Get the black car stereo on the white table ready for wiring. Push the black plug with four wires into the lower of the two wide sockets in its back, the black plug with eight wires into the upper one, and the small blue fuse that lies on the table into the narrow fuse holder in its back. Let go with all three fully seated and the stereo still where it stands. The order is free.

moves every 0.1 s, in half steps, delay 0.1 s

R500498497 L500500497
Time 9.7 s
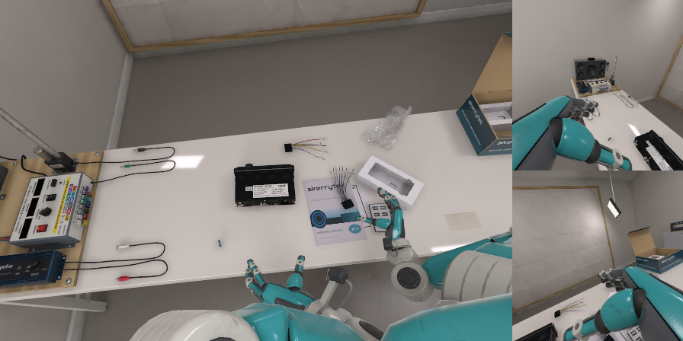C561 R550645305438532571571484569063t510492581i514569582m503570583r492570580l481569568e599609273 L500613270492557582600500510063t510508581i514431582m503430583r492430580l481431568e485561240

Lm500501500
Li499500500m500513499r500507501l500501501
Li497500500m500529490r500528496l501516505
L501498494i497500500m501536475r501542478l504536497
Li497500500m502526472r502533465l505540478
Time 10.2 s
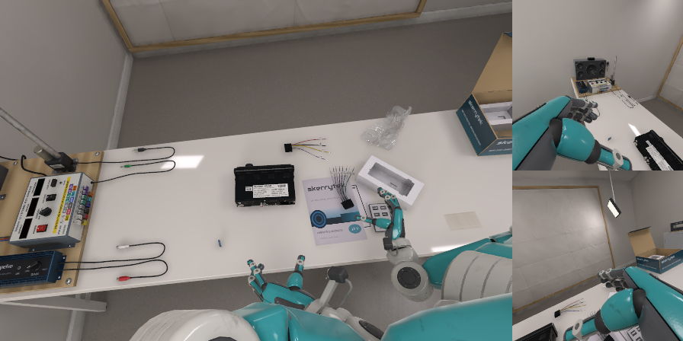C561 R550645305438532571571484569063t510492581i514569582m503570583r492570580l481569568e599609274 L500613270492557582600500510056t510508581i512431582m503453577r492450579l482442572e485561240

Lm501511480r501514470l503525470
Lr501501484l501507478
Lm500501496l500499489
Lm500500497l500500497
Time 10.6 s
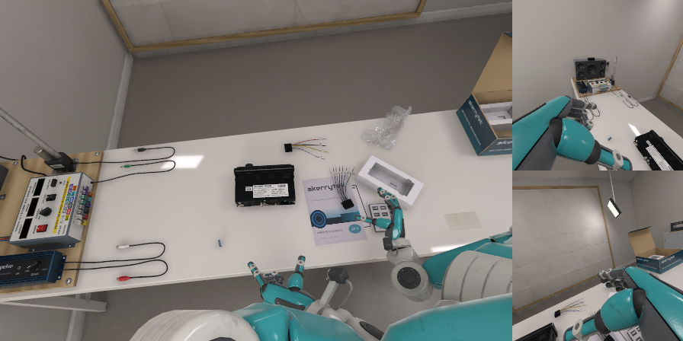C561 R550645305437532571571484569063t510492581i514569582m503570583r492570580l481569568e599609274 L500613269492557582600500510047t510508581i510431582m504471552r494473544l486475543e485561240

Rm500499500
Ri499500500m500487499r500493501l500499501 Ll500500499
Ri497500500m500471490r500472496l501484505
Ri496500500m501464475r501461481l504464497
Rm502474472r502467465l505460478
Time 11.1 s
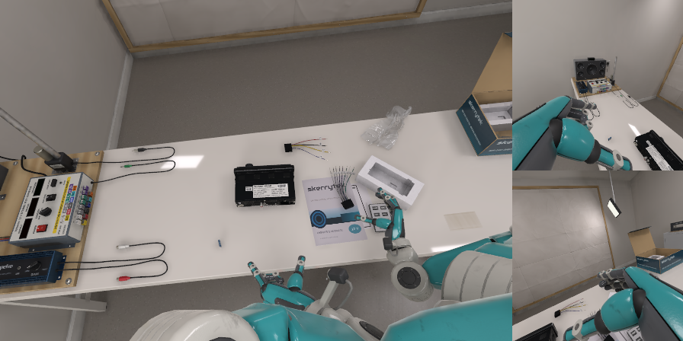C561 R550645305437532571571484569060t510492581i513569582m502554581r492559581l482564570e599609274 L500613269492557582600500510047t510508581i510431582m504471549r494473544l486475540e485561240

Rm501489480r501485469l503475470
Rr501497483l501493477
Rm500499496l500500491
Rt500501500i500499500m500500497l500501496 Lt500499500i500501500
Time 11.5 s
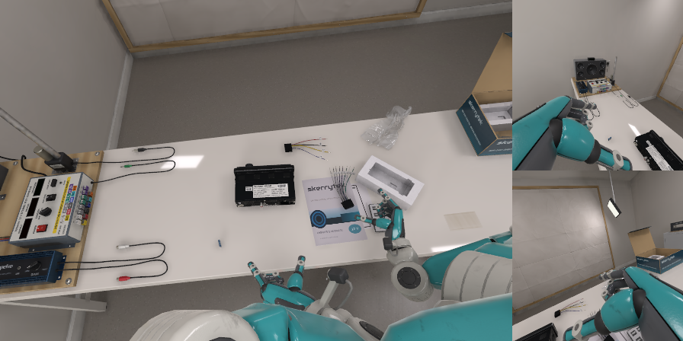C561 R550645305438532571571484569047t510492581i510569582m504529552r493526545l486525544e599609274 L500613269492557582600500510047t510508581i510431582m504471549r494473544l486475540e485561240

R495500496503494500500t500514501i500488501r500500499 L497498500501500494500t500486501i500512501
R486500495505486504500t500514501i500488501 L491498502502502486500t500486501i500514501e464508484
R476500495508478504500t500513500i500490500 L484496505502504476500t500487500i500513500e439518471
R469500495511472505500t500509500i500491500 L479496508504504468500t500491500i500511500e432516458
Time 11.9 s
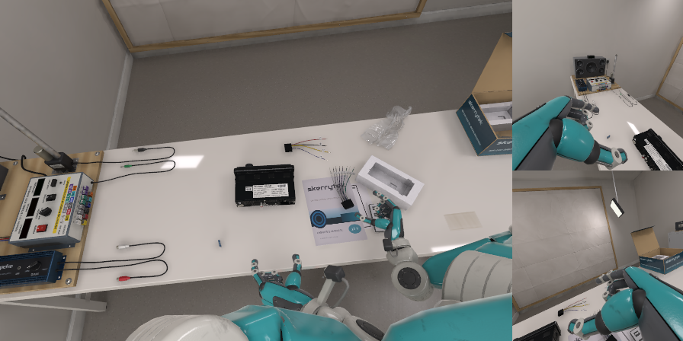C561 R549645305434530569567484572031t510503582i510559583m504529549r494526544l486526540e599609274 L499613270495557582599495509031t510497582i510441583m504471549r494473544l486475540e482561238

R466500495512468506500t500508500i500490500 L475496511503504463500t500492500i500510500e436516450
R466500495514466505500t500498500i500499500 L475494511503504463500t500492500i500505500e440516445
R465500496514464502500t501513497i502485496m500500499r500500499l500500499 L477494509502504462500t500502500i500503500e449512443
R465498496516464501500t500503500i500497500r499500500 L477494509500504463500t501488497i502516495m500500499r500500499l500499499
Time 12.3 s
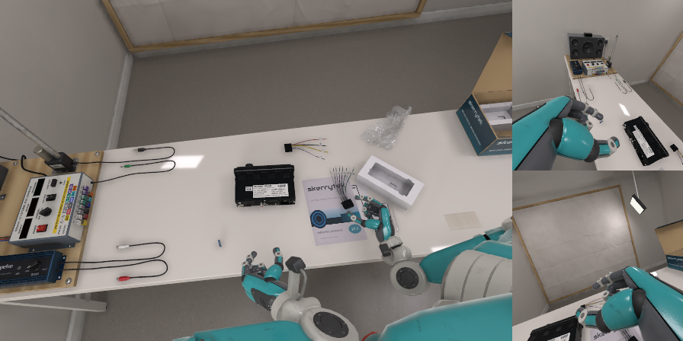C561 R541645304419523554551479584018t510511582i510550583m504529549r494526544l486526540e598609276 L495612273512555583595471506015t510487582i510453583m504471549r494473544l486475540e468565228

R465498496516466501500t500502500i500497500r500500501 L478494511499504461500t500497500i500502500r500501500
R465500496517466500500i499505501r500500501 L475494511496504461500t501481494i502516494m500500499r500500499
R465500496519466499500t500499500m500500501 L475494511496502461500t499502501i499493502m500500501r500500501
R463498497519468496500 L477496509494502462500m500500501l500501501
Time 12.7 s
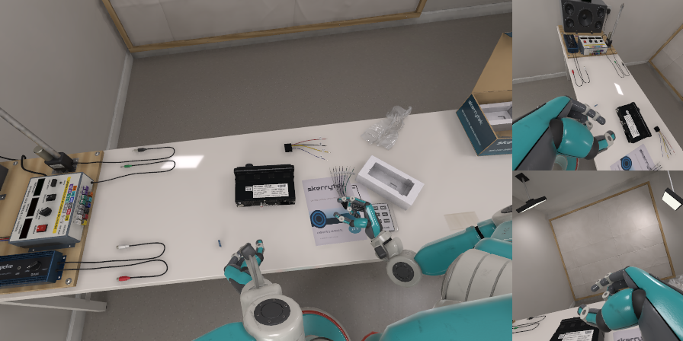C561 R532645303407517532525467591013t510515582i510546583m504529548r493526544l486526539e595610280 L489611276531550581581442505000t511475580i511466580m504471548r494473543l486474539e458568214

R463498497521468495500 L477496509493502463500
R465498496522468493500 L476494508490502463500
R465498496521470492500 L478492507488502464500
R465498496523472491500 L478492507488500464500
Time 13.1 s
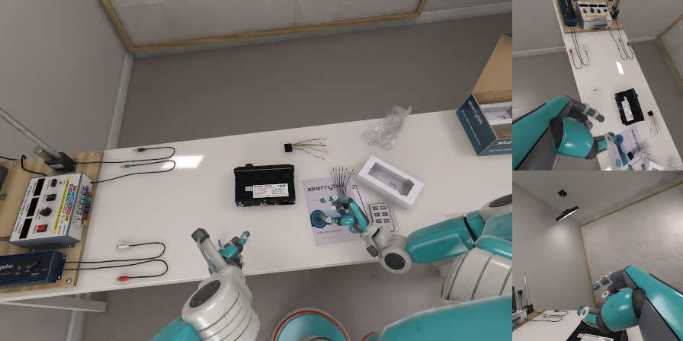C561 R525645303402517514505455589014t510515582i510547583m504529549r493526544l486526539e593611282 L485610278543546578565425508009t509482582i510455583m504471549r494473544l486475540e456569209

R465498496525472489500 L479492505488500464500
R465498496525472489500 L481492504486498463500
R465496496525474489500 L480492503484498465500
R465496496526474488500 L480492503482496466500
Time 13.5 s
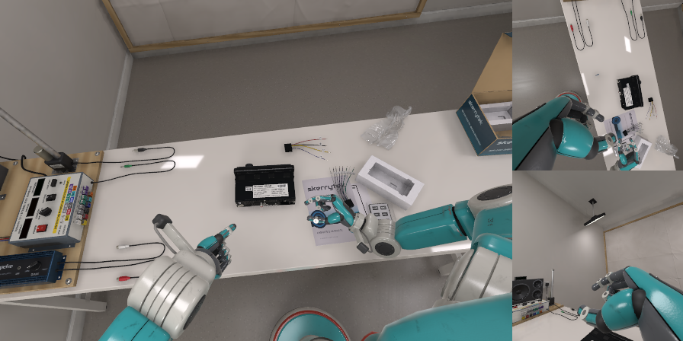C561 R518645302403523497484441579014t510515582i510547583m504529549r493526544l486526539e589612285 L481609280554540574543411516010t509483582i510455583m504471549r494473544l486475540e455572207

R464496494528476487500 L481490501481494467500
R464496494528478487500 L483490500481494467500
R465496493527478485500 L483490497479492468500
R465496493528478484500 L485490496479490471500
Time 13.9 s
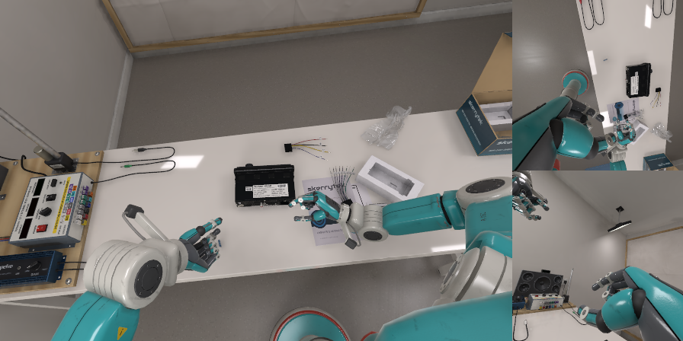C561 R510645302407534486465430562014t510515582i510547583m504529549r493526544l486526539e586612288 L476607282561536571520407530010t509483582i510455583m504471549r494473544l486475540e455575209

R465496493528480484500 L485488493479488471500
R465496493531482485500 L487488492477486472500
R465496493531484485500 L487486489477484475500
R465496493530484483500 L489486488477482475500
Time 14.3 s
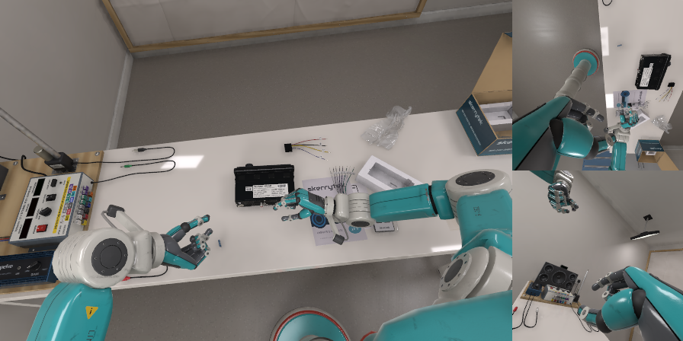C561 R502645301414548481449424540014t510515582i510547583m504529549r493526544l486526539e582612292 L473604281562534570497411546010t509483582i510455583m504471549r494473544l486475540e456576212

R464496492530484483500 L491486487478480477500
R464494492531486482500 L491486484478478477500
R464496492531488482500 L493486483479478478500
R466496490531490482500 L493486483479476478500
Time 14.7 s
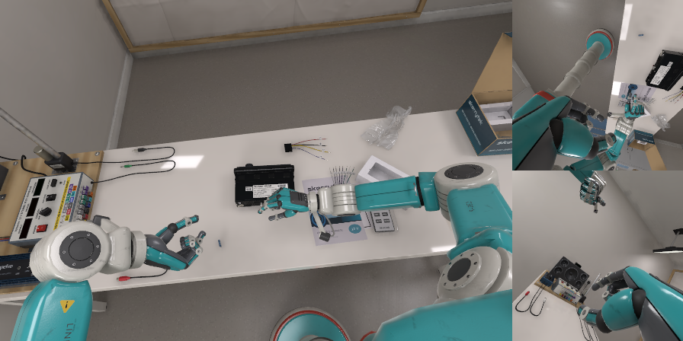C561 R495645301423562485436425516014t510515582i510547583m504529549r493526544l486526539e577611295 L471602280558535573474423558010t509483582i510455583m504471549r494473544l486475540e456576213

R466496490531492482500 L494486482480474480500
R466496490533492481500 L496486481481472481500
R466496490533492481500 L496484478481472481500
R466496490534494482500 L498484477483472483500
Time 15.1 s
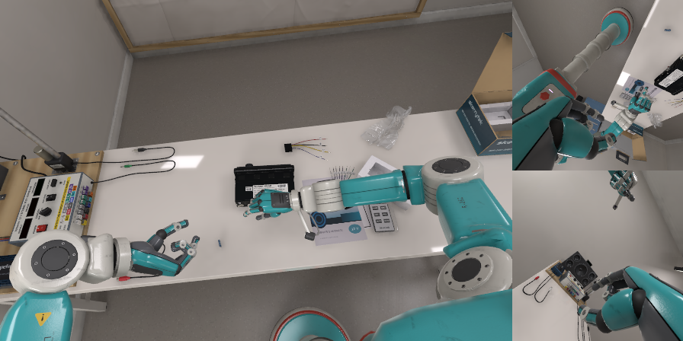C561 R487645300434575496425434495014t510515582i510547583m504529549r493526544l486526539e572610297 L469599277549539578452437561010t509483582i510455583m504471549r494473544l486475540e455575210

R466496490534496482500 L499484478484470485500e497490475
R466498488533498481500 L501486477485468483500e497484475
R467498489533500481500 L501486477485468483500e497490472
R466498490533500481500 L501484477488468484500
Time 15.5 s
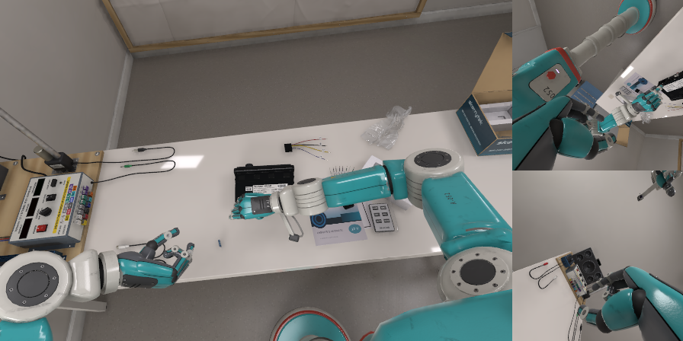C561 R479645299446583516417450477014t510515582i510547583m504529549r493526544l486526539e563609301 L468596273535544583430453554010t509483582i510455583m504471549r494473544l486475540e454572203

R465498489533502481500 L501484477489466485500
R465498489534504482500 L502484476489466485500
R466498490533504484500 L502484476491466484500
R466500490531506482500 L502486476492466486500
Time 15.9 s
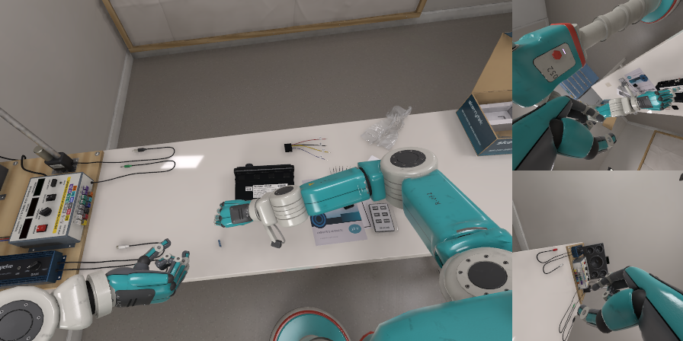C561 R472645298457583534411466469014t510515582i510547583m504529549r493526544l486526539e555610301 L467593269521547586416464540010t509483582i510455583m504471549r494473544l486475540e454571196

R468500491531508482500 L503486478492464486500
R468500491531508485500 L503486478495464486500
R472500493528508487500 L505486476496466488500
R475498493523508488500 L506486478496468488500
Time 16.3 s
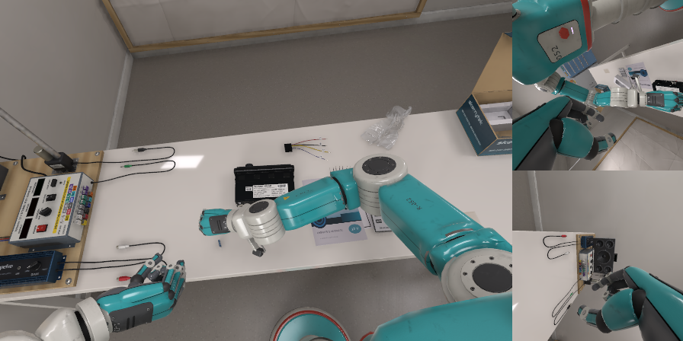C561 R465645298469578554406485468014t510515582i510547583m504529549r493526544l486526539e544611299 L466590265503551586405476518010t509483582i510455583m504471549r494473544l486475540e454570188

R481498494520508490500 L504486482497470490500
R485500496517506493500 L504488485498474491500
R490500497511504495500 L505490486500478493500
L505492489500482493500
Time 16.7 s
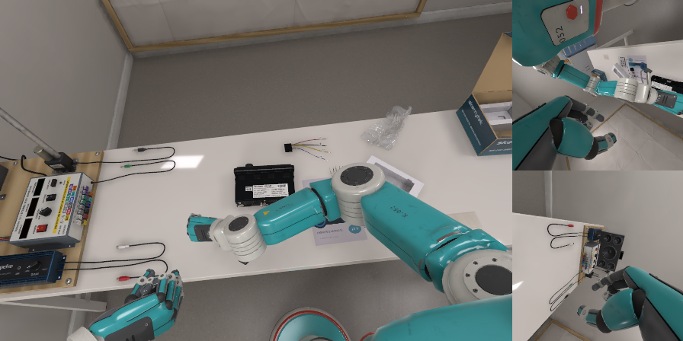C561 R460645297478571567404497472014t510515582i510547583m504529549r493526544l486526539e536611295 L466588261488553584401483497010t509483582i510455583m504471549r494473544l486475540e456569180

R503498498502500499500 L505494494499488496500
hold
L504498499500498500500
R504500502
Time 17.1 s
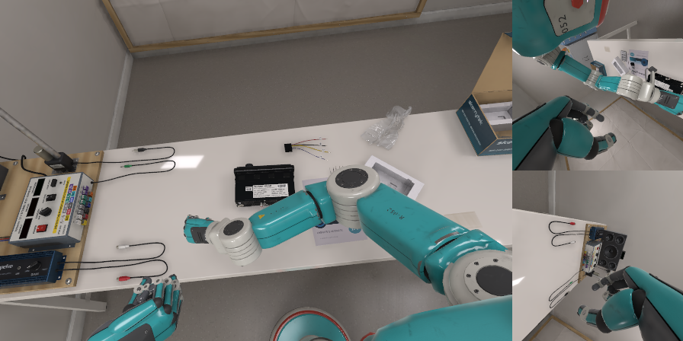C561 R460645297480569569404500472014t510515582i510547583m504529549r493526544l486526539e534611295 L466586259483553583402487488010t509483582i510455583m504471549r494473544l486475540e457569178

hold
L504500499
hold
hold
R506498498 L507500500
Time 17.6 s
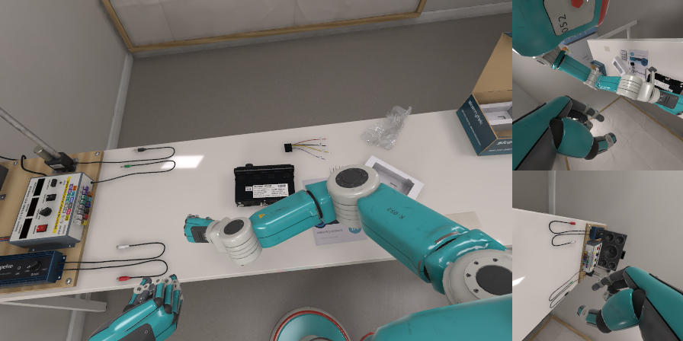C561 R460645297480570569404500473014t510515582i510547583m504529549r493526544l486526539e534611295 L466587259482553583402487487010t509483582i510455583m504471549r494473544l486475540e457569177

hold
R506498498
R504498499 L504498499
hold
L504500499
R504506499e499512496 L504506499e498506504
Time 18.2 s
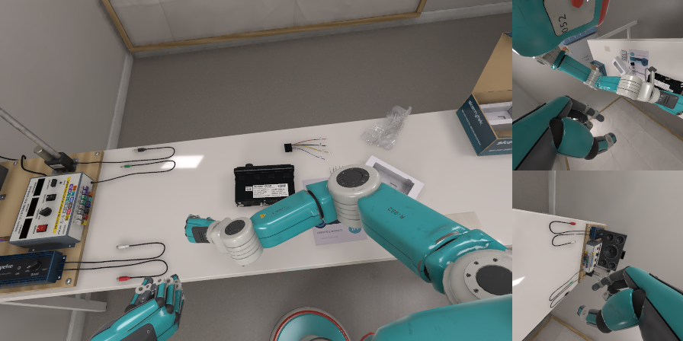C561 R460645297480570569404500473014t510515582i510547583m504529549r493526544l486526539e535611295 L467587259482553583402487487010t509483582i510455583m504471549r494473544l486475540e457569177

R504516499e501530492 L504516499e496524505
R502528499e501546492 L504528499e495542506
R502538499e501556492 L502540499e495554506
R503548500e501560492 L502548499e494560505
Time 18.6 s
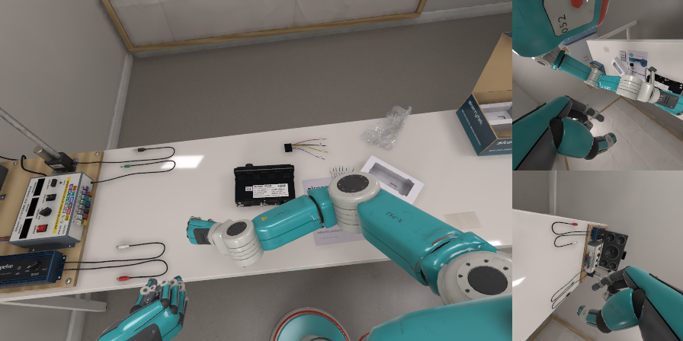C561 R460648297480570569404500472014t510515582i510547583m504529549r493526544l486526539e535617294 L467590259482553583402487487010t509483582i510455583m504471549r494473544l486475540e457574178

R503556500e502562489 L503556500e494562505
R504552499e500558490 L504552499e495558506
R504544499e500552493 L504544499e495554506
R504540499e499548496 L504542499e495550506
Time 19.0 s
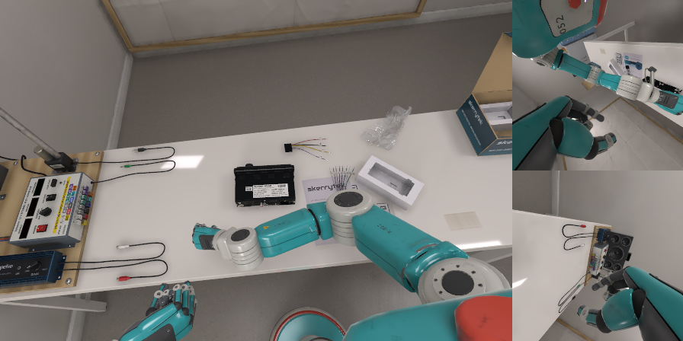C561 R460660297480570569404500472014t510515582i510547583m504529549r493526544l486526539e536630292 L466601259482553583402487487010t509483582i510455583m504471549r494473544l486475540e456586178

R503538500e498546497 L504540499e495548506
R503540500e498548497 L504540499e495548506
R503542498e498550497 L504542499e495550506
R503542498e498550497 L503542500e495552506
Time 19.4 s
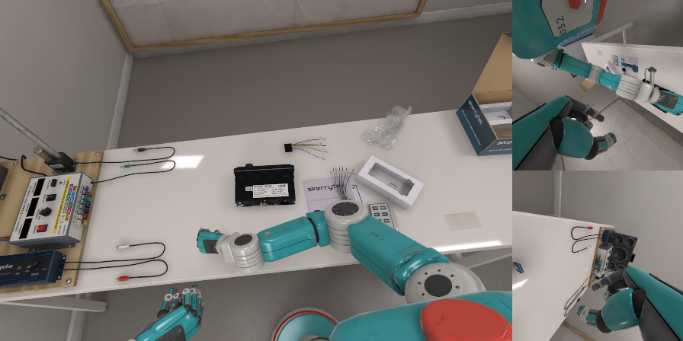C561 R460668297480570569404500472014t510515582i510547583m504529549r493526544l486526539e536640291 L467610259482553583402487487010t509483582i510455583m504471549r494473544l486475540e455597178

R503542500e498550497 L503542500e495552506
R503544500e499550496 L504544499e495552506
R503540500e499550496 L504540499e495550506
R503540498e499550496 L504542499e495552506
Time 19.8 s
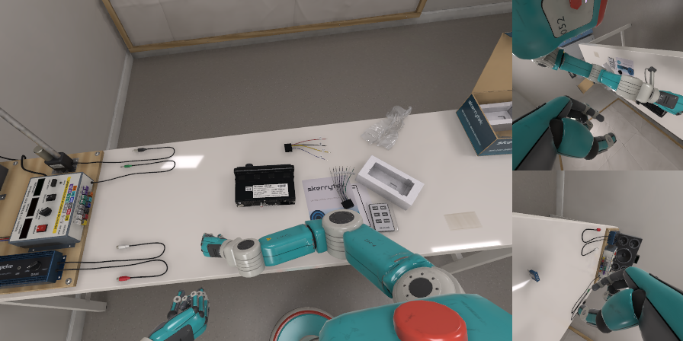C561 R460678297480570569404500473014t510515582i510547583m504529549r493526544l486526539e536651290 L467620259482553583402487487010t509483582i510455583m504471549r494473544l486475540e454608178

R503542498e499550496 L503542500e495552506
R503542500e498550494 L503540500e495552506
R503536500e498548497 L504536499e494552509
R503526500e497546500 L504528499e494550509
